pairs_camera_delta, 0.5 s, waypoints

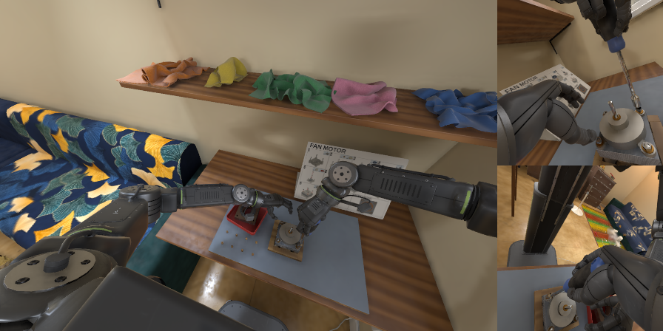R 188 195 512, 9 73 68, -88 38 -29, 21, tips 13 21 104, 21 53 106, 5 55 105, -9 36 47, -18 35 43. L 134 192 652, 48 73 48, -86 48 13, 49, tips 13 -8 104, 20 -70 106, 5 -70 105, -8 -34 55, -18 -33 50. Base. Camera 753, 0 -70 -71

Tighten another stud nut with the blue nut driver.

R: position x=-2 y=+2 z=+5 rotation rx=-0.1 ry=-0.1 rz=+0.8 grip=-15 thumb thumb_x=+0 thumb_y=+10 thumb_z=-2 index index_x=-1 index_y=-5 index_z=-2 middle middle_x=+0 middle_y=-5 middle_z=-2 ring ring_x=+0 ring_y=+0 ring_z=+0 little little_x=+0 little_y=+0 little_z=+0 | L: position x=+0 y=+0 z=+0 grip=+1 thumb thumb_x=+0 thumb_y=+0 thumb_z=+0 index index_x=+0 index_y=+0 index_z=+0 middle middle_x=+0 middle_y=+0 middle_z=+0 ring ring_x=+0 ring_y=+0 ring_z=+0 little little_x=+0 little_y=+0 little_z=+0 | base forward=+0 left=+0 turn_left=+0.0
